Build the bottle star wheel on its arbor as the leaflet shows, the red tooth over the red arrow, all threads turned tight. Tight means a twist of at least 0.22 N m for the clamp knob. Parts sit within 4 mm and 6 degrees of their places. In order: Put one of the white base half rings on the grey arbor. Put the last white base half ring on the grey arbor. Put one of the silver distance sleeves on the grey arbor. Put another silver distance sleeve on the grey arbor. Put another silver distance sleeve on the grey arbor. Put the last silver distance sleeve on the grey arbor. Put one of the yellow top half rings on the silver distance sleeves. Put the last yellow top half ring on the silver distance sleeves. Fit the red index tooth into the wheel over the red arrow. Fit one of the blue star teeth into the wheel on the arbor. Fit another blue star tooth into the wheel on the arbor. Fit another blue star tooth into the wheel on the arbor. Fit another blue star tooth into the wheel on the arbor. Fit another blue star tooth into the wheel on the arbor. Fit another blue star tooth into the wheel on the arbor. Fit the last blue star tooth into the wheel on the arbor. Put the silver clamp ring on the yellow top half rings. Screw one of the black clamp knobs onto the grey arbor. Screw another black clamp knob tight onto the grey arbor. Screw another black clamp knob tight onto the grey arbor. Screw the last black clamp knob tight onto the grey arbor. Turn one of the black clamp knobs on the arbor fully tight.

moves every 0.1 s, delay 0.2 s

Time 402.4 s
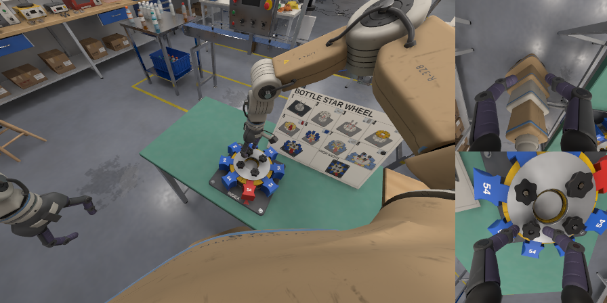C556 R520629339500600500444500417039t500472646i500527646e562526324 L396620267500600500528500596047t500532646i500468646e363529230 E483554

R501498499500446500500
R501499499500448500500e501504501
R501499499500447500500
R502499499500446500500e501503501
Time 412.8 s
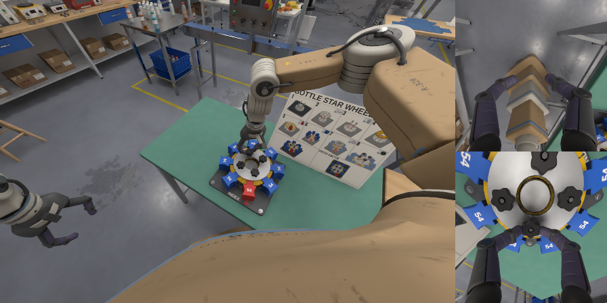C556 R520630339500600500401500483025t500479645i500520646e567536325 L396620266500600500528500596047t500532646i500468646e364530230 E483554

R502498497499556500500e498497501
R502498497499555500500
R502498497500554500500e499501500 Le501501503
R501498498500551500500t500525489i500464481
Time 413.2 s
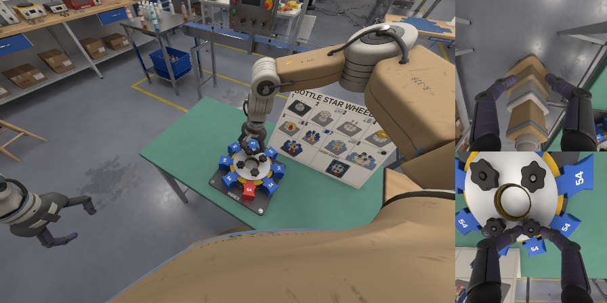C556 R520629339500600500420500560025t500479645i500520646e567536325 L396619266500600500528500596047t500532646i500468646e363529230 E483554

R501498498500532500500t500509497i500486495
Rt500499500i500501500
R500498498500497500500t500497500i500503500
R499499498500487500500t500496500i500504500
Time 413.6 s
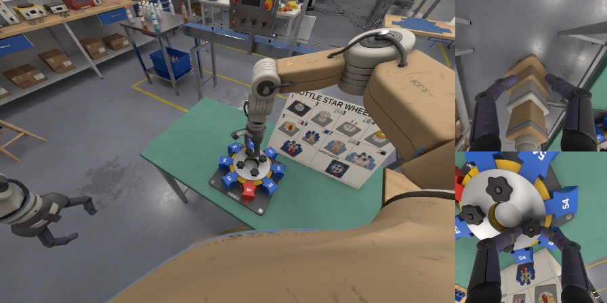C556 R521630339500600500466500594026t500478645i500521646e567538325 L396620266500600500528500596047t500532646i500468646e363530230 E483554

R499499498500471500500i500502500e494492500
R501499498500456500500i500501500
R502498499500449500500i500502500
R501498500500448500500t500499500
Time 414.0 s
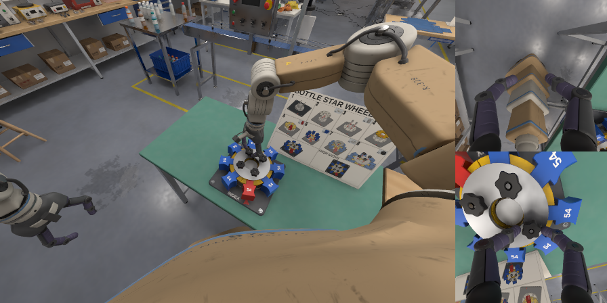C556 R520629339500600500439500579034t500474645i500525646e566536325 L396619266500600500528500596047t500532646i500468646e363530230 E483554

R501499499499449500500i500502500
R501499499500447500500t500498501e493490499
R502499499500448500500
R502499499500447500500
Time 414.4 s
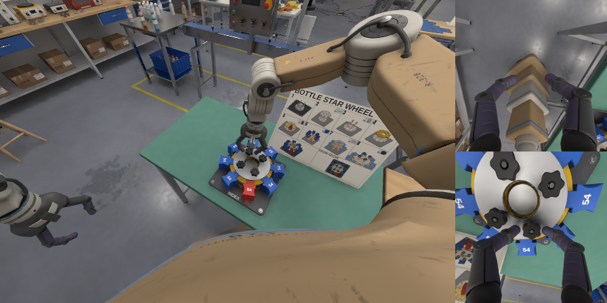C556 R520629339500600500401500514037t500473645i500527646e565532325 L396619266500600500528500596047t500532646i500468646e363530230 E483554

R501499499500448500500i500501500
R501498499500448500500
R501498499500448500500
R501499499500448500500e498499500
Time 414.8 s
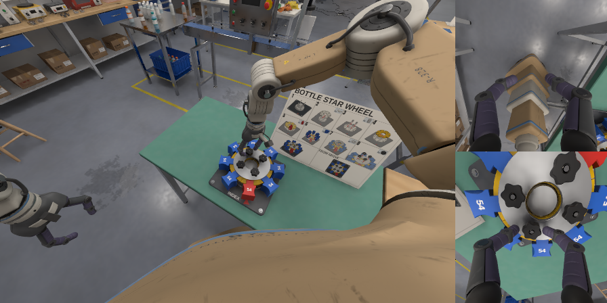C556 R520629339500600500421500439039t500471646i500528646e563528324 L396619266500600500528500596047t500532646i500468646e363530230 E483554

R501499499500449500500
R501499499500449500500e498500500
R501498499500447500500e499501500
R502499499500448500500
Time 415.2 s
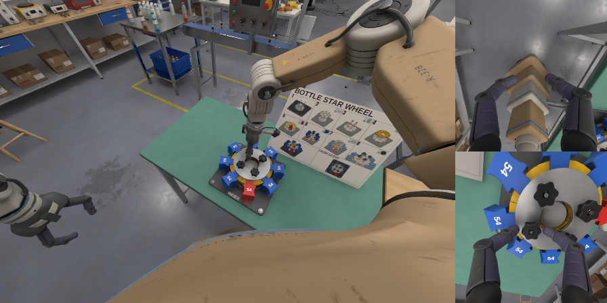C556 R520629339501600500496500400040t500471646i500528646e562527324 L396620266500600500528500596047t500532646i500468646e363530230 E483554

R501499499500448501500e499501500
R501499499500448501500e501504501
R502499499500448500500e501504501
R501499499501447500500
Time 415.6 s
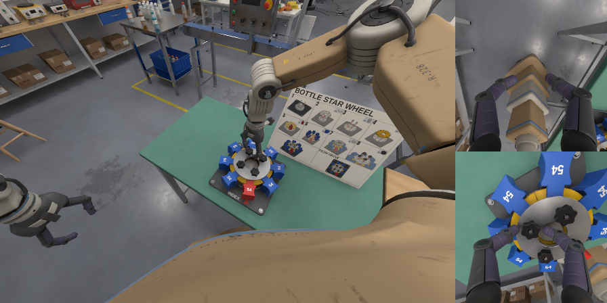C556 R520629339500600500559500419040t500471646i500528646e562526324 L396619266500600500528500596047t500532646i500468646e363530230 E483554

R501499499500448500500e498501500
R501498499500449500500
R501499499500448500500e499501500
R501499499500448501500
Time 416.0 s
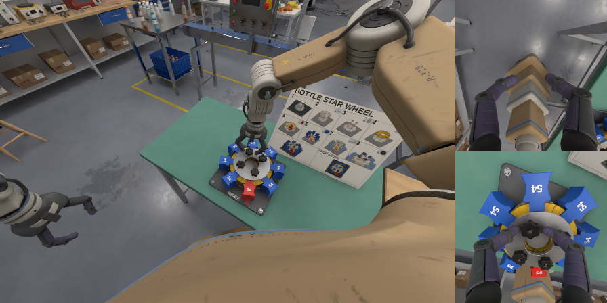C556 R520629339500600500599500485040t500471646i500528646e562527324 L396620266500600500528500596047t500532646i500468646e363530230 E483554

R502499499500448500500e502504501
R501498499500450500500t500506500i500495501
R501499499500467500500t500511500i500489501
R501499500500484500500t500505500i500495500
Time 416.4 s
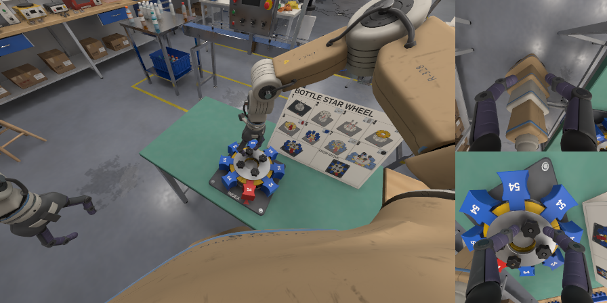C556 R520629339500600500581500558040t500472646i500528646e563527324 L396620267500600500528500596047t500532646i500468646e363530230 E483554

R501499499500495500500t500509497i500487496
Rt500521491i500471486
Rt500532483i500457474
Rt500532482i500456472
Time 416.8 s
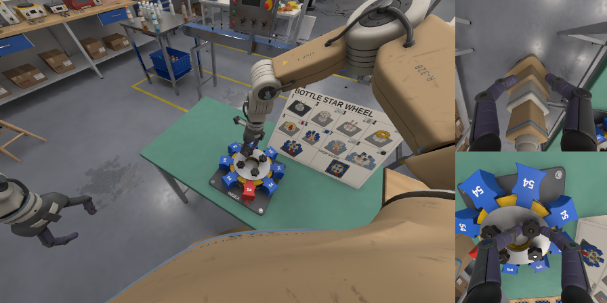C556 R520630339500600500566500575026t500478646i500521646e562526324 L396620267500600500528500596047t500532646i500468646e363530230 E483554

R502498499500503501500t500534482i500455472
R502498499500521501500
R502498499500541500500
R502498499500550500500
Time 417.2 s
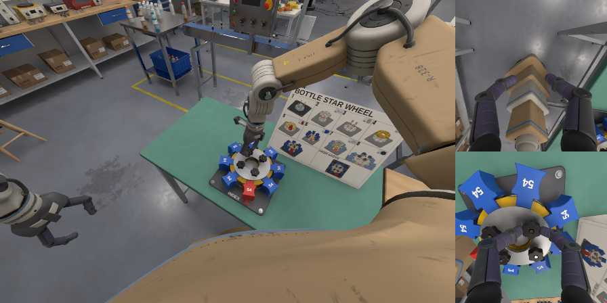C556 R520630338500600500570500571024t500480645i500521646e562527324 L396620266500600500528500596047t500532646i500468646e364530230 E483554

R502498499500552500500
R502498499500552500500
R502498499500552500500e499507500
R502498499500552500500
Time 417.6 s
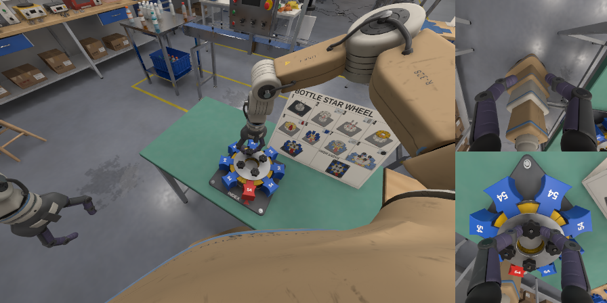C556 R520630338500600500600500506024t500480645i500521646e565531325 L396620266500600500528500596047t500532646i500468646e364530230 E483554

R502498499500552500500
R502498499500551500500
R502498499500552500500
R502498499500553500500e500506501
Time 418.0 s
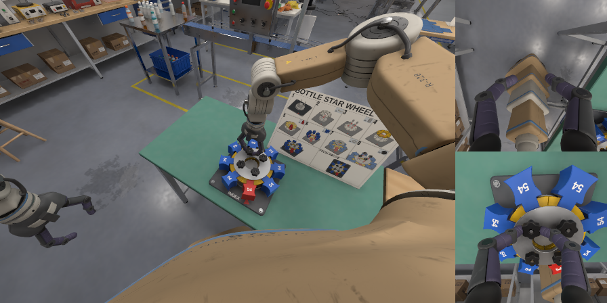C556 R520629339500600500576500435024t500480645i500520646e566533325 L396619266500600500528500596047t500532646i500468646e364529230 E483554

R502498499500552500500e498501500
R502498499500551500500
R502498499500552500500e498499499
R503498499500551500500
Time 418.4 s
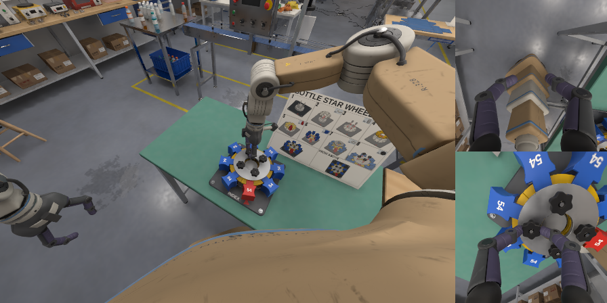C556 R520630339500600500509500400024t500480645i500521646e567537325 L396620266500600500528500596047t500532646i500468646e364530230 E483554

R502498499500552500500e498499500
R502498499500551500500e497497500
R502498499500551500500
R502498499500552500500e498500500
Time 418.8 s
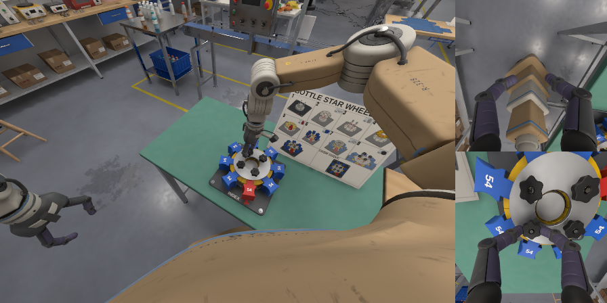C556 R520629339500600500437500422024t500480645i500521646e567536325 L396619266500600500528500596047t500532646i500468646e364530230 E483554

R502498499500552500500
R502498499500552500500e498498500
R502498499500552501500
R502498499500552500500e499499500 Le501499502
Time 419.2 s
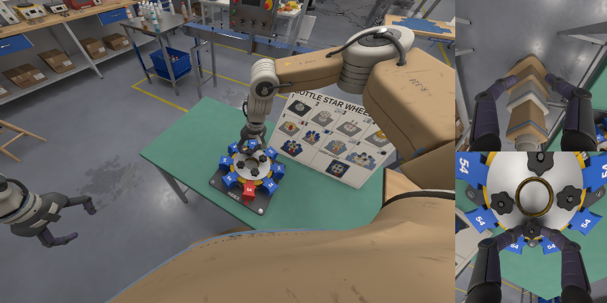C556 R520630339500600500401500488024t500480645i500521646e567537325 L396620266500600500528500596047t500532646i500468646e363530230 E483554

R502498499500548500500t500525488i500463481e498496501
R502498499500530500500t500509497i500486496
R502498499t500499500i500501500
R501498499500497500500t500497500i500503500
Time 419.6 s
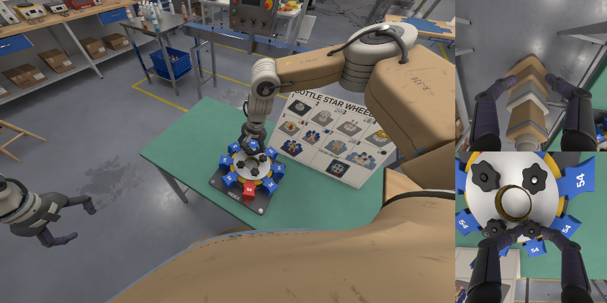C556 R520630339500600500417500556025t500480645i500521646e567536325 L396619266500600500528500596047t500532646i500468646e364529230 E483554

R501498499500487500500t500495500i500504500
R501499498500470500500t500494500i500504500
R501499498500455500500i500504500
R500499499500448500500i500502500
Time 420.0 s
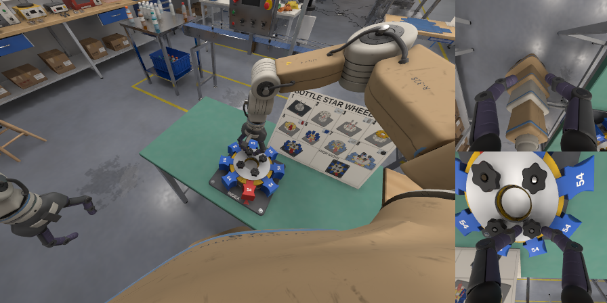C556 R521630339500600500408500539035t500474645i500526646e566535325 L396620266500600500528500596047t500532646i500468646e363529230 E483554

R500498499500446500500e492488499
R501499499500445500500
R501498499500445500500
R501498499500447500500
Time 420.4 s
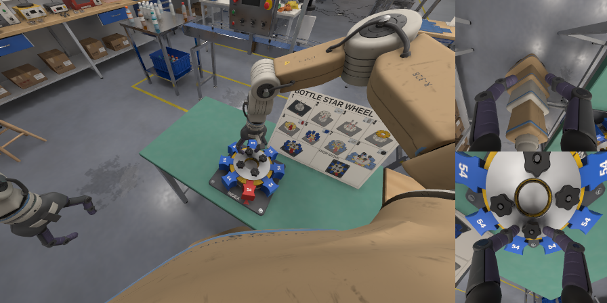C556 R520629339500600500404500471039t500472645i500528646e565532325 L396619266500600500528500596047t500532646i500468646e363529230 E483554

R501499499500446500500
R501499499500446500500
R501499499500449500500t500505500i500494500
R501499499500465500500t500511500i500489500
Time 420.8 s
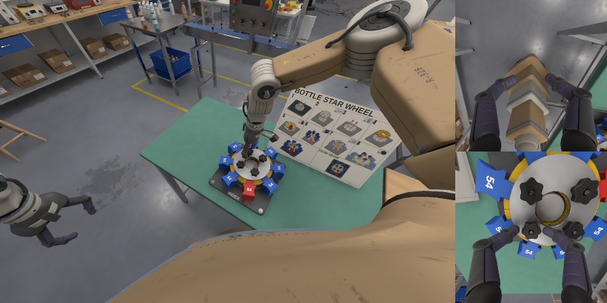C556 R520629339501600500454500411039t500472645i500528646e563528324 L396619266500600500528500596047t500532646i500468646e363529230 E483554

R501498499500484501500t500503501i500498500
Rt500507498i500488496
R502499499500499500500t500519491i500470486
Rt500531483i500456473
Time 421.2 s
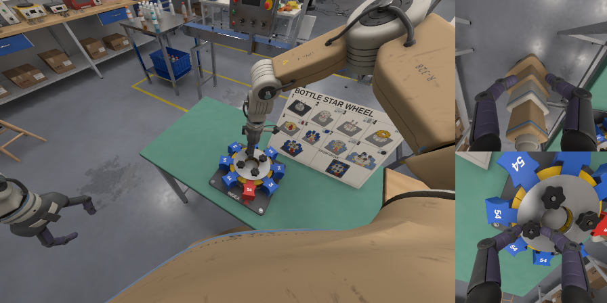C556 R520629339500600500495500400030t500476646i500523647e562526324 L396619266500600500528500596047t500532646i500468646e364529230 E483554

Rt500531483i500456472
Rt500532483i500455472
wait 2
R502498499500513500500
R502498499500525500500
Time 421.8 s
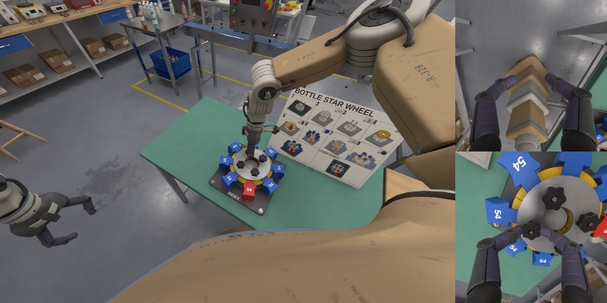C556 R520630339500600500496500400025t500479645i500521645e562526324 L396619266500600500528500596047t500532646i500468646e364529230 E483554

R502498499500529500500
R502498499500529500500
R502498499501530500500
R502498498501529500500
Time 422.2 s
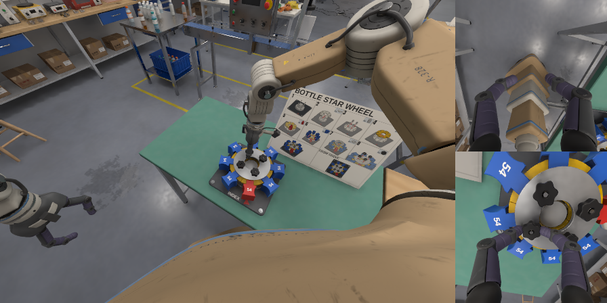C556 R520630339500600499468500405025t500479645i500521645e563528324 L396619266500600500528500596047t500532646i500468646e364529230 E483554

R502498498500524500500
R502498499500520500500
R502498499500515500500
R502498499500511500500
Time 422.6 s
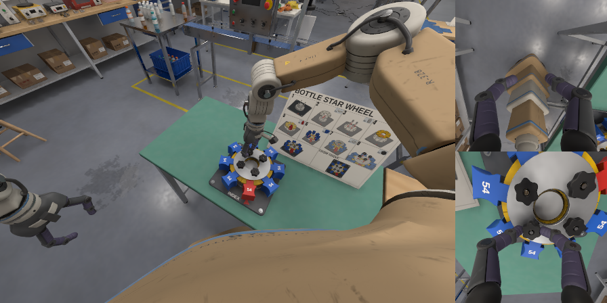C556 R520630339500600500434500425025t500479645i500521645e565530324 L396619266500600500528500596047t500532646i500468646e364529230 E483554

hold
hold
R502498499500508500500
R502498499500514500500
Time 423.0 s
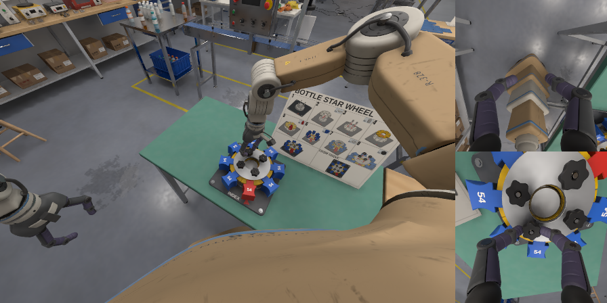C556 R520630339500600500423500436025t500479645i500521645e565531325 L396619266500600500528500596047t500532646i500468646e364529230 E483554

R502498499500517500500
R502498499500517500500
R502498499500515500500
R501498500501511500500
